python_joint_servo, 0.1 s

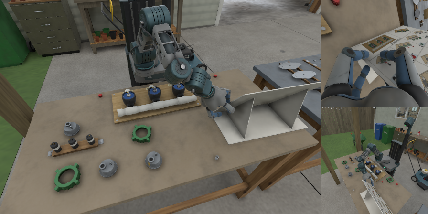R joints 17 -26 34 96 -51 32 20, 592 242 100, -4 66 -75, 92 32 23, 46, tips 0 -33 157, 33 0 157, 0 32 158, -33 0 157. Torso joints 585. Base. Camera 1021 -173 647, -67 18 -72, 27 96 -1
arm.servo_j([0.303, -0.461, 0.588, 1.676, -0.889, 0.565, 0.355])
arm.gripper.move(0.046)
arm.move_thumb(0.000, -0.033, 0.157)
arm.move_index(0.033, 0.000, 0.157)
arm.move_middle(0.000, 0.032, 0.158)
arm.move_ring(-0.033, 0.000, 0.157)
torso.move(0.585)
base.move(0.000, 0.000, 0.000)

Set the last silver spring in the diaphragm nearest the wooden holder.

arm.servo_j([0.307, -0.460, 0.587, 1.679, -0.891, 0.566, 0.352])
arm.move_thumb(0.000, -0.032, 0.158)
arm.move_index(0.032, 0.000, 0.157)
arm.move_middle(0.000, 0.033, 0.157)
arm.move_ring(-0.033, 0.000, 0.158)
